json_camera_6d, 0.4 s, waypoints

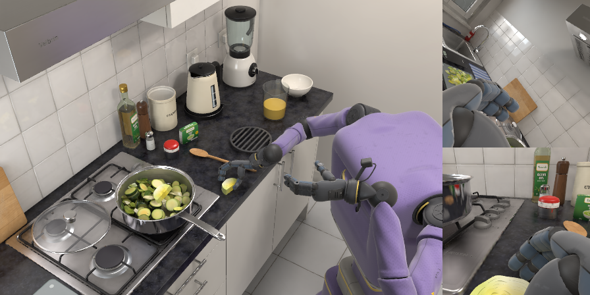R 28 130 1828, -46 88 12, -77 -46 44, 50, tips 17 7 106, 26 72 107, 7 72 107. L 217 66 1263, -56 -45 69, 82 -41 39, 83, tips 17 11 104, 26 -92 107, 7 -92 107. Camera 2173, -1 -78 -62
{"right": {"position": [0.028, 0.130, 1.828], "rotation": [-0.445, -0.111, -0.888, -0.768, -0.463, 0.443], "gripper": 0.050, "thumb": [0.017, 0.007, 0.106], "index": [0.026, 0.072, 0.107], "middle": [0.007, 0.072, 0.107]}, "left": {"position": [0.217, 0.066, 1.263], "rotation": [-0.105, -0.792, -0.601, 0.823, -0.409, 0.395], "gripper": 0.083, "thumb": [0.017, 0.011, 0.104], "index": [0.026, -0.092, 0.107], "middle": [0.007, -0.092, 0.107]}}

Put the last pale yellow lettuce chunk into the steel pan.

{"right": {"position": [0.027, 0.131, 1.829], "rotation": [-0.445, -0.113, -0.888, -0.767, -0.464, 0.443], "gripper": 0.037, "thumb": [0.017, 0.013, 0.106], "index": [0.026, 0.065, 0.107], "middle": [0.007, 0.065, 0.107]}, "left": {"position": [0.217, 0.066, 1.263], "rotation": [-0.105, -0.792, -0.601, 0.823, -0.409, 0.395], "gripper": 0.083, "thumb": [0.017, 0.011, 0.104], "index": [0.026, -0.092, 0.107], "middle": [0.007, -0.092, 0.107]}}
